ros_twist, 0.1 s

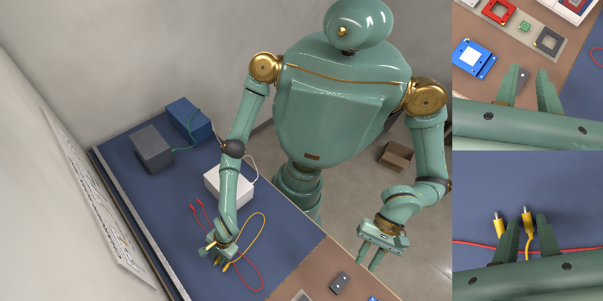R 583 -233 823, 28 -9 -95, -30 -96 1, 24. L 485 206 1015, 63 -11 -76, -17 -99 0, 24. Base. Camera 798 -79 1778, -58 -25 -77, -36 93 -3

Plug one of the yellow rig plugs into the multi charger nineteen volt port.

right_twist: {linear: {x: 0.000, y: 0.000, z: 0.000}, angular: {x: 0.00, y: 0.00, z: 0.00}}
right_gripper: {position: 0.024}
left_twist: {linear: {x: 0.000, y: 0.000, z: 0.000}, angular: {x: 0.00, y: 0.00, z: 0.00}}
left_gripper: {position: 0.024}
cmd_vel: {linear: {x: 0.000, y: 0.000}, angular: {z: 0.00}}
